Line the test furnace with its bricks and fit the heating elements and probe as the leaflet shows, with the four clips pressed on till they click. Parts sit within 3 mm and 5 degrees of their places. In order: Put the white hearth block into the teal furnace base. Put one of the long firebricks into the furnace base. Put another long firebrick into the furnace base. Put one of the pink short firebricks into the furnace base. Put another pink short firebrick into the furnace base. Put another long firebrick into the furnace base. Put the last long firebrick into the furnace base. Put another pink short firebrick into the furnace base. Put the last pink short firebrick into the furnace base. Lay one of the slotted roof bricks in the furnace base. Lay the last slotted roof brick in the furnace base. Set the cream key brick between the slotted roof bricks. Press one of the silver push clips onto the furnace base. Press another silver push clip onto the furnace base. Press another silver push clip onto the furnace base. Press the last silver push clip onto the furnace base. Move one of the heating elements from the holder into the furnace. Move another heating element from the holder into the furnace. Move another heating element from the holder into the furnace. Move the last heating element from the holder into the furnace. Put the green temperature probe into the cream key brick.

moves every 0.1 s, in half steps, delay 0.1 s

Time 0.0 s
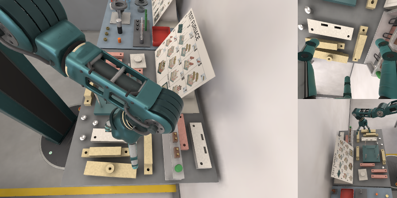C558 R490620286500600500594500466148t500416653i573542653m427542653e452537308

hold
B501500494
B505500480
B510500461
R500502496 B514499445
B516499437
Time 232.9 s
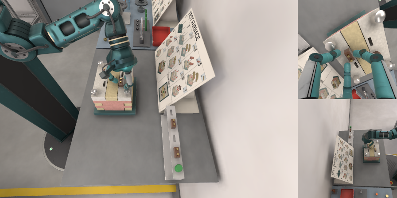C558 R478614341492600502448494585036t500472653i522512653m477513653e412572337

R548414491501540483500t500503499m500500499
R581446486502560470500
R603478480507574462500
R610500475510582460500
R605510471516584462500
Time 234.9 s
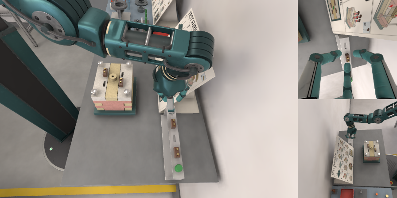C558 R521612315518598497570485430035t500474652i522513653m478513652e459542317

R462502484513586532500
R487506480507588522500
R511512476502592511500
R523514473501594502500
R529516472499594498500
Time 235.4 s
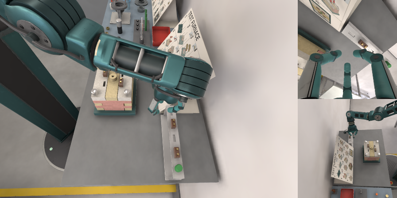C558 R517614310497600500500500400035t500474652i522513653m478513652e456544311

R532516472498594497500
R533514474498592497500
R532514472498588497500
R528514477498574497500
R521516482498556497500
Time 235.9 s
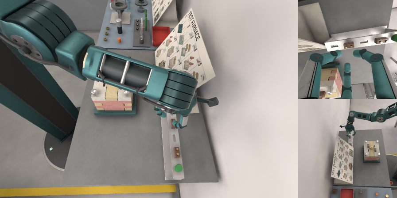C558 R525617303499600501428500431035t500474652i522513653m478513652e451549312

R512512490499536498500
R506506494
R502502499497504499500
hold
hold
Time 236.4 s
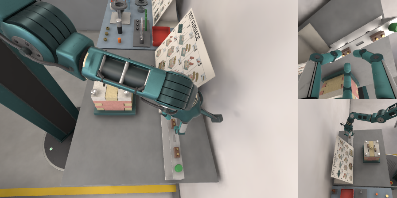C558 R527619301500600501414500449035t500474652i522513653m478513652e451549312

hold
R499518498
R499536498
R499546498
R500540500t500503500i497498500m502499500
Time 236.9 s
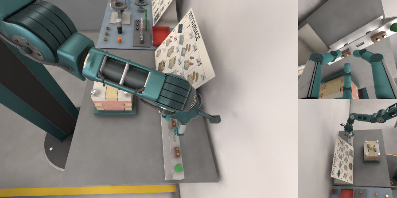C558 R527623301500600500414500448035t500474652i522513653m478513652e452549312

R500524500t500505500i495497500m503498500
R500510500t500505500m503498500
Rt500505500i495497500m503498500
Rt500505500i495497500m503498500
Rt500505500i495497500m503498501
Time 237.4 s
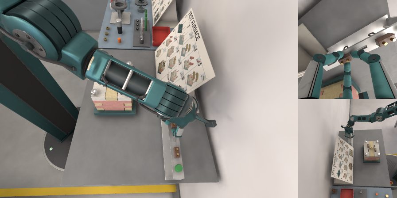C558 R527629301500600500414500448025t500480652i517510653m481511652e455545311

Rt500505500i495497500m504498501
Rt500505500i495497500m504498500
Rt500502499i497498498m503498498
Rt500505497i493496495m507496496
Rt500508495i489493493m511494494
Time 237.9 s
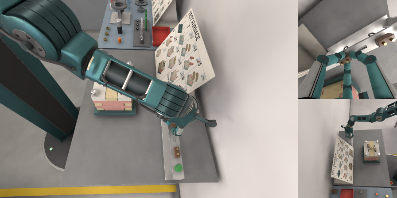C558 R527629301500600500414500448016t500484653i513508653m484509653e454545311

Rt500510495i488493493m512493494
R500494500
R500472500t500508496i491495495m509495495
R500448500t500506497i493496496m507496496
R499432498
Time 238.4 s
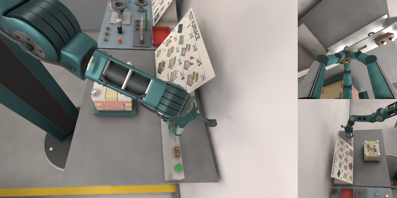C558 R527627301500600500414500448014t500485652i512507652m485509652e453547312

R499426498t500507497i491495496m509495496
R500424500t500508496i490494495m510494495
R498422501t500509496i489493494m511493495
R490410506
R478398514
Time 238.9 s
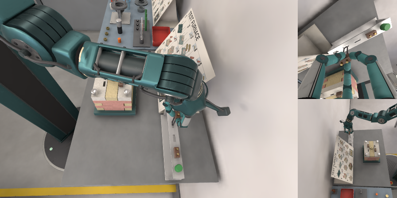C558 R527606301500600500414500448014t500485652i512507652m485509652e449552313

R452402528
R427418542
R407450555
R397476561
R389498564
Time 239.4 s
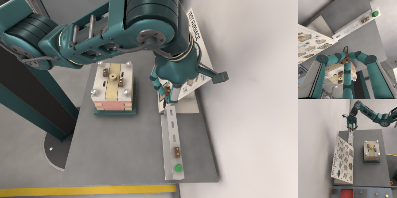C558 R513586309501600500414501448014t500485652i512507652m485509652e441558317

R389506564
R389510564
R390510565
R390512565
R392512564
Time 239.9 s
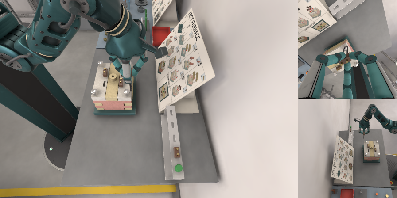C558 R482587326501600500414501449014t500485652i512507652m485509652e414572328

R396516559
R407522555i490493494m510493494
R437536535i490493494m510493494
R469544518t500506497i494495496m507495496
R492534505i494495496m506495496
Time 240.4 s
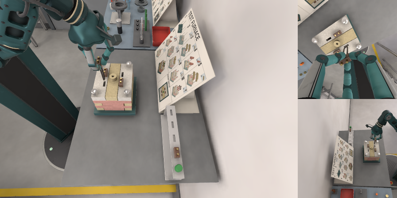C558 R460593338500600500414500448014t500485652i512507652m485509652e390574332

R500514500i494495496m507494496
Ri494495497m507494497
Ri494495497m507494497
Ri494495497m507494497
R501502497502500499500i493495496m507494496
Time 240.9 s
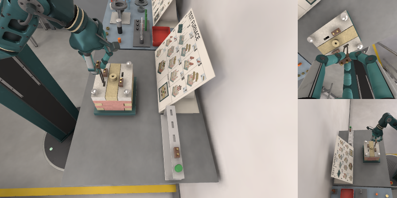C558 R459596339500600500414500448015t500485652i512507652m485509652e389574332

R502506496504500500500i493495496m507494496
R502512496504502500500i494495496m507494496
R501514497t500507497i494495497m507494496
R500514500i494495497m507494496
R500512500i494495497m507494496
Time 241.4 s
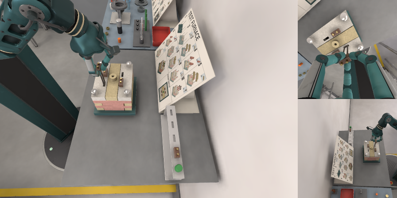C558 R460598338500600502414502449015t500485652i512507652m485509652e387574333

Ri494494496m507494496
R500502500i494494496m507494496
Ri494494496m507494496
Ri494495497m507494496
R500500500500498500500i494495497m507494496
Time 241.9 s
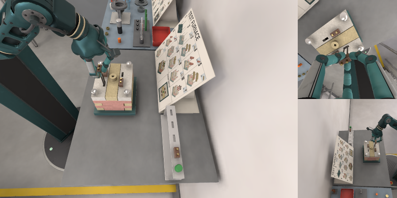C558 R460600338501600502414502449015t500485652i512507652m485509652e386574333

R500500500497496495500i494495497m507494496
R500504500493494493500i494494497m506494496
R498522501494494494500i494494497m506494497
R500540500i494494497m506494497
R500552500i494494497m506494497
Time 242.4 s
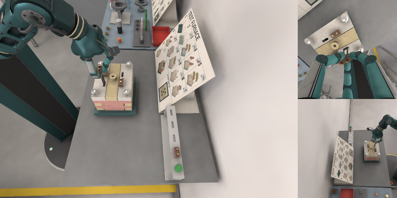C558 R460601338504600499416503446015t500485652i512507652m485509652e384574333

R500554500i494494496m507493496
R500550500i494494496m507493496
R500544500i494494496m507493496
R500532500i494495497m507493497
R498522501i495495497m506493497
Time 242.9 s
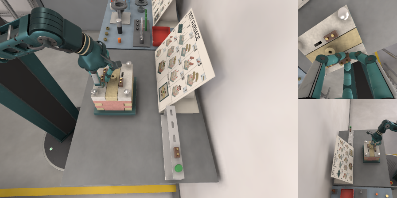C558 R460614338504600499416503446015t500485652i512507652m485509652e379573333

R498512501i495495496m506493496
R500504500i494494497m507493496
Ri494494497m506493496
Ri494494497m506493497
R500500500t500506497i496496497m505495497
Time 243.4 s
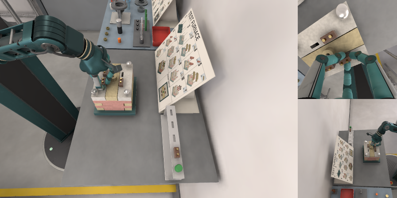C558 R460617338504600499416503446015t500485652i512507653m485509652e378573333

Rt500502499i499499499m502498499
Rt500499500i501500500m499500500
Rt500499500i501501500
Rt500498500i502501500m499501500
Rt500498500i502501500m498501500
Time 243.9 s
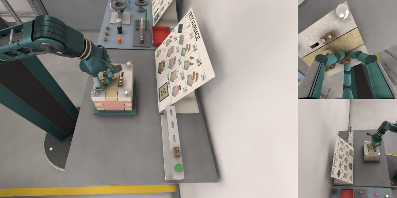C558 R460617338504600499416503446018t500483652i513508653m483510653e378573333

Rt500496500i503502500m496502500
Ri504502500m497502500
Ri504502500m499500500
Rt500499500
R500496500
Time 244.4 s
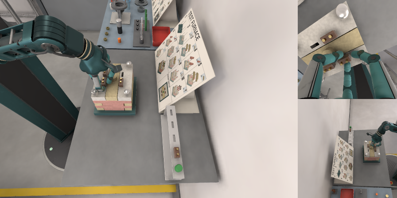C558 R460617338504600499416503446027t500479652i518510653m480511652e378573333

R500472500
R503444498t500497500i502501500m498501500
R511414491500498500500t500493500i506503500m494503500
R522402479501496502500
R545408459501490502500t500496500
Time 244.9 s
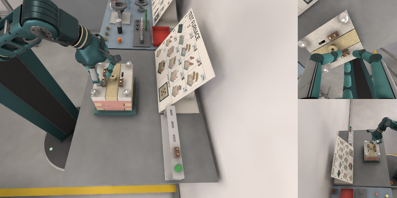C558 R461604337505600499417503445035t500474653i522513653m478513652e382573333

R566430439499484503500
R582462424498480504500
R589490417499478503500
R590508414499478503500
R590516414498480501500
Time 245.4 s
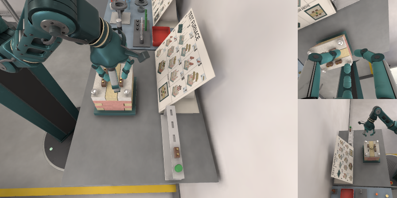C558 R480593320503600500426502433041t500472653i524514653m475514653e410573327

R588518415498480501500
R589518417500478500500
R589518417500478500500
R589520417500480500500
R584518420498480501500
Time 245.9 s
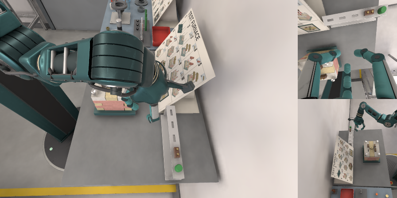C558 R505598297500600501441501419041t500472653i525514653m475514653e438559310

R577516427498482501500
R564514440499486498500
R548512456499488498500
R527506476
hold
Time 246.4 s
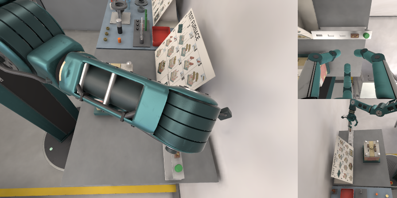C558 R520601283499600500452500412041t500472653i525514653m475514653e454540299

hold
hold
hold
hold
B508500500
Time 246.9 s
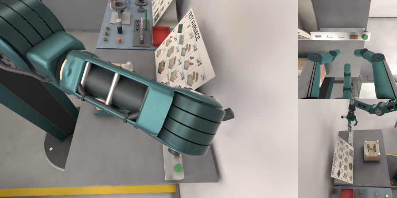C558 R520601283500600500452500412041t500472653i525514653m475514653e453541299

B521500500
B532500500
B530500500
B518500500
hold
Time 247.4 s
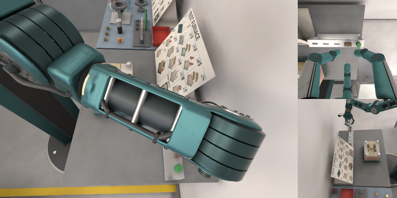C558 R530602276500600500452500412041t500472653i525514653m475514653e462541294

hold
hold
hold
hold
hold
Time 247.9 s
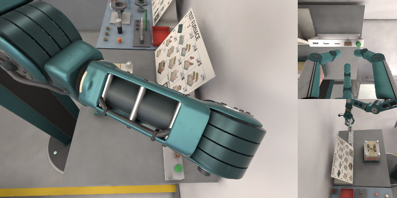C558 R529601277500600500452500412041t500472653i525514653m475514653e463541293

hold
hold
hold
R492496505
R493498504
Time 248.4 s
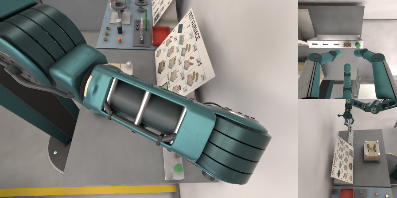C558 R529601277500600500452500412041t500472653i525514653m475514653e463541293

hold
hold
hold
hold
hold
